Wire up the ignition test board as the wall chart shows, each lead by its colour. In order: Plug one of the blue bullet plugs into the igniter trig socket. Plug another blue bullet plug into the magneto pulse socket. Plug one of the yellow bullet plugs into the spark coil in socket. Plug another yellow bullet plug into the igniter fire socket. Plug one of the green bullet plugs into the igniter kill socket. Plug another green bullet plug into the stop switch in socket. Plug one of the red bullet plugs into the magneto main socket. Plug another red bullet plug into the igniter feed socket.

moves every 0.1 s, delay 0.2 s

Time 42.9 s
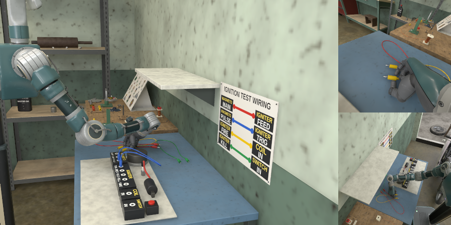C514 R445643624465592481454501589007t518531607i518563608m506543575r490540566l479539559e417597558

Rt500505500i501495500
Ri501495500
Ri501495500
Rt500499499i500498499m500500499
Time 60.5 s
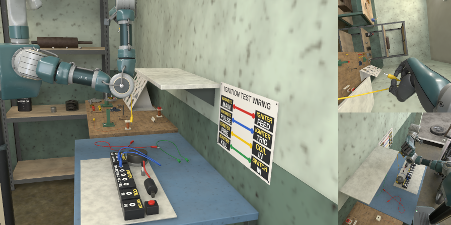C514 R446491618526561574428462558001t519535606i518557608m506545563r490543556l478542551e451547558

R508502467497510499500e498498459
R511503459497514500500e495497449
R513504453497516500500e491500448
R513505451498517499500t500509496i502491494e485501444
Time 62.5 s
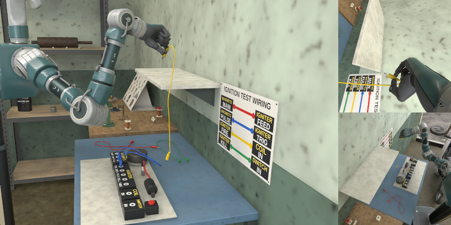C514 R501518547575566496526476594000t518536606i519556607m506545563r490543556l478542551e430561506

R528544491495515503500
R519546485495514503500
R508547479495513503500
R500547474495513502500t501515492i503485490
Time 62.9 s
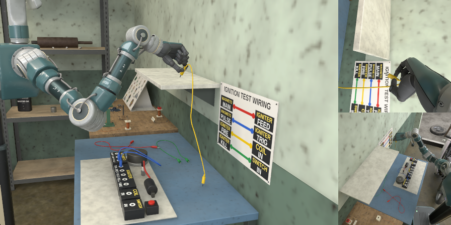C514 R516535544569568474547485587000t518536606i519556607m506545563r490543556l478542551e427567507

R494545472495513501500t501516491i503484489e476530502
R490544471495512501500i504483489
R487543470495510500500
R485543470495509499500
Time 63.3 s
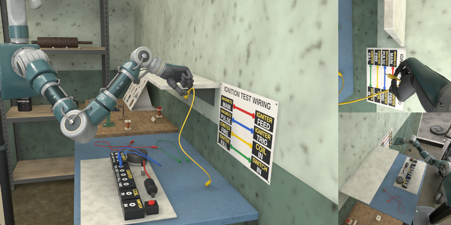C514 R516555531561567457563492577000t518536606i519557607m506545563r490543556l478542551e417579506

R482543471496508497500t501515492i503485490
R480543473496506496500t501513493i503487491
R477544475495504495500t501512494i503487492
R474544477495503494500t502513493i503486491
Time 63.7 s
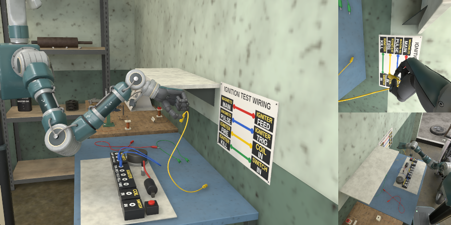C514 R510574517557562446572494569000t518536606i519556608m506545563r490543556l478542551e400591506

R470543479495501492500t501509496i502490494m500500499
R466541481494499491500t501507497i502492495
R462539483494497491500t500507497
R459536484494495491500
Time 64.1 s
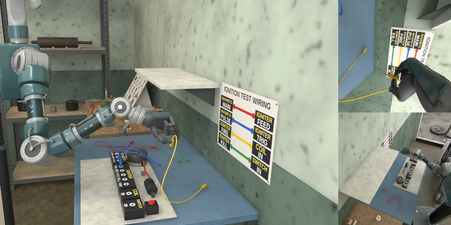C514 R500592507561552441573491568000t518536606i519556608m506545562r490543556l478542551e375600508

R455531484494492491500m500500501
R452527484494490492500
R454523486494489495500t501509496i501491495
R460521489494489497500t501511494i501490493
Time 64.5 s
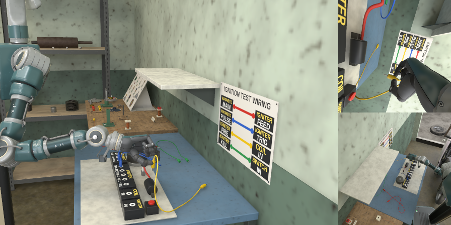C514 R482607499573538444565488575000t518535606i519556608m506545562r490543556l478542551e347592501

R472520494495491499500t502512493i502488492
R483517497497494501500t501511494i502489493
R493510500t501507497i502492496m500500499
Rt500507497
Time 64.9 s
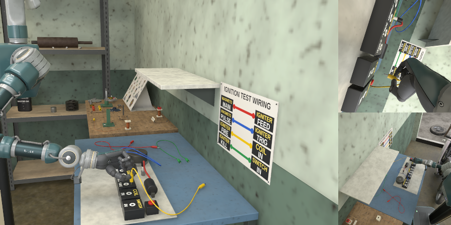C514 R468616494582532452553492585000t518536606i519556607m506545563r490543556l478542551e338576489

hold
hold
hold
hold
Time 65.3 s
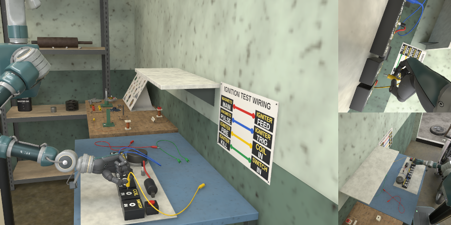C514 R467617494582532453552492585000t518535606i520556608m506545562r490543556l478542551e338575489

R502500502
R503500503
hold
hold
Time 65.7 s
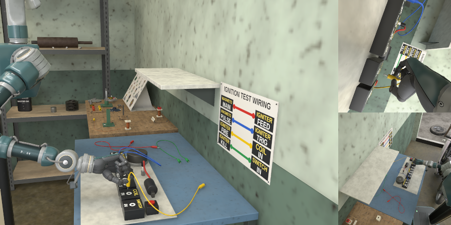C514 R467617494582532453552492585000t518535606i520556608m506545562r490543556l478542551e338576489

hold
R501503502500500499500
R501506502501500499500
R501508502501500499500
R500508503501501499500t501508496m500500501
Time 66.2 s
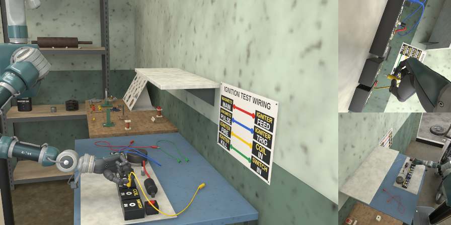C514 R468618495583532453552492585000t518535606i520556608m506545562r490543556l478542551e339577490

R500507502
R500505502
hold
hold
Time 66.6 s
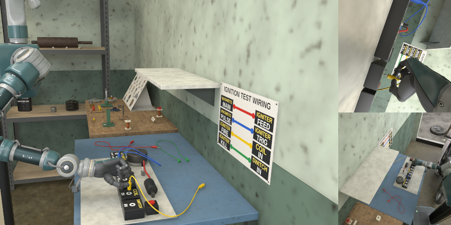C514 R468621495582531453552490585000t518535606i520557608m506545563r490543556l478542551e339579491

hold
R499501501t502512493i501489493
R498503502t502513493i501488493
R497505502t503514493
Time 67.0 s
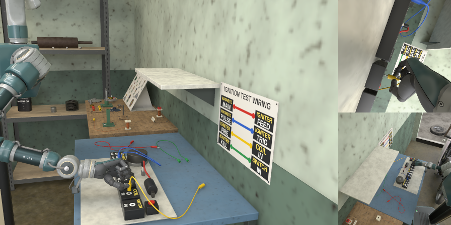C514 R468622495582531453552490585000t518535606i520556608m506545563r490543556l478542551e339579491

R498505502i502487492
R499507501500500500500t503517490i500484489
R499507500t504520488i502482487
R499507501t505522485i505480485
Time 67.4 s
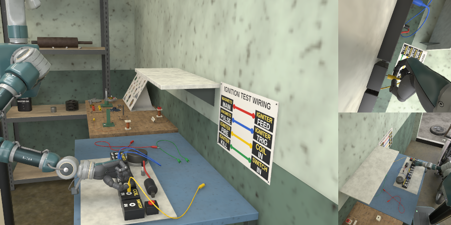C514 R467623495582531453552490585000t517536606i519556608m506545563r490543556l478542551e339580492

R499508501t505524483i505478483
R500509500t506526481i506476481
R499510500t506527480i506476480
R499510500t506526481
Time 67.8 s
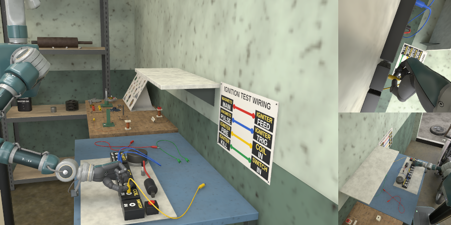C514 R467625495583531453552489585000t516536606i519557608m506545563r490543556l478542551e339580492

R498512500
R498513500
R498515500
R498516500
